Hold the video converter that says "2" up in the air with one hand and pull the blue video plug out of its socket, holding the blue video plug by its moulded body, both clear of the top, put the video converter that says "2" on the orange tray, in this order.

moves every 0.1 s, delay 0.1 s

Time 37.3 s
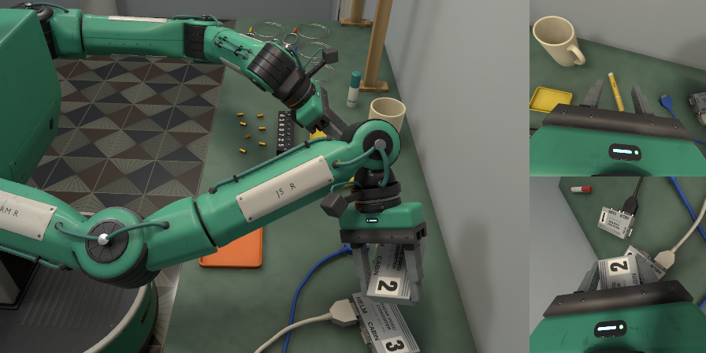C543 R546644340517577439425550542065e451626349 L546645440573568491495492400054e461633524

L508491538
L506492532
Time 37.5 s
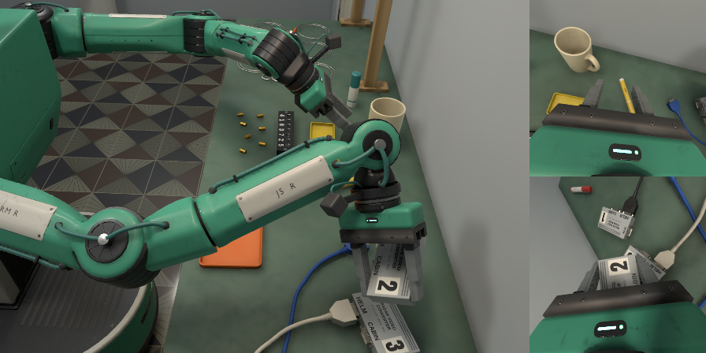C543 R546644340517577439425550542065e451626349 L547643447573568491495492400054e461633527

L506493528
L505494522e496497514
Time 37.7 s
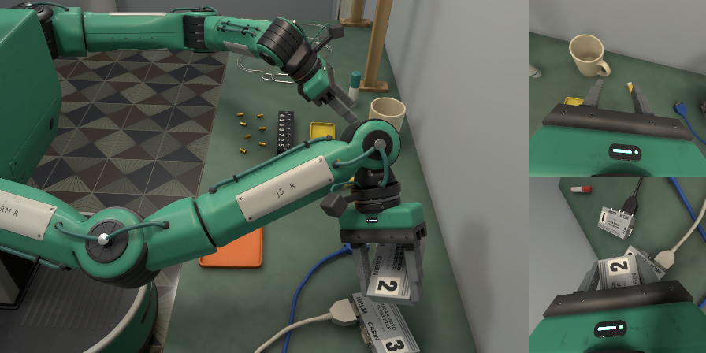C543 R546644340517577438425550542065e451626349 L549641454573568491495492400054e460633532

R497499502 L503496516
R490501506500499502500e500502498 L501496509
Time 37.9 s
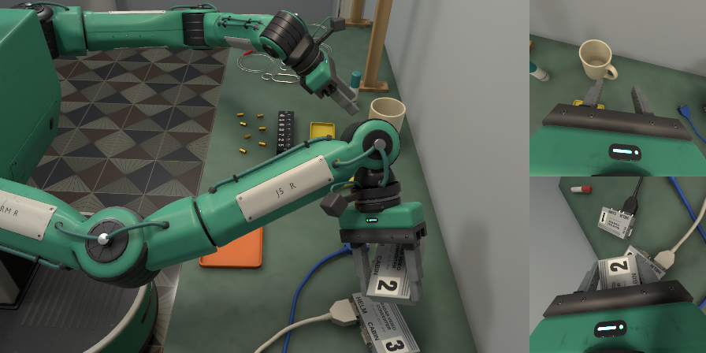C543 R546644340517577438425550542065e450626349 L550640460573568491495492400054e459632536

R482503512499497505500e497503492 L499498503
R473506519498495508500e496509490
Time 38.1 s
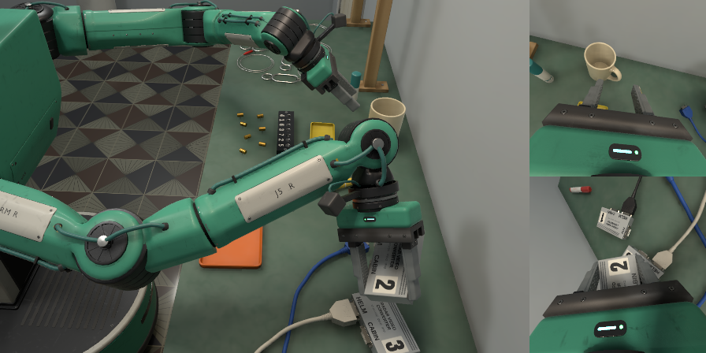C543 R545644342516577438424550542065e450627348 L551640461573568491495492400054e458632537

R467507524498494510500e495506488
R466509526497494510500e493486483
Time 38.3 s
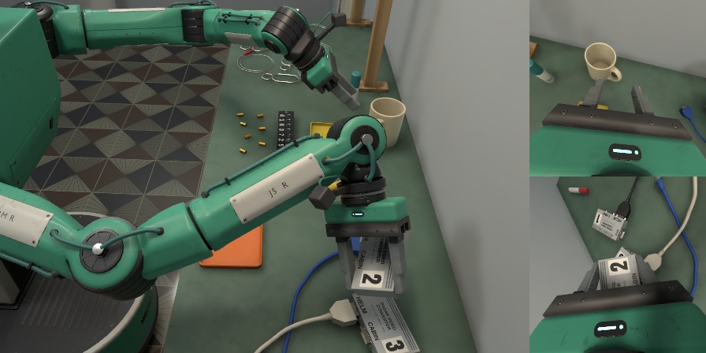C543 R538646347514577438418545536065e448629343 L550640461573568491495492400054e458632537

R467507524498495510500e493468483 Le501500498
R464508524498495511500e494464489
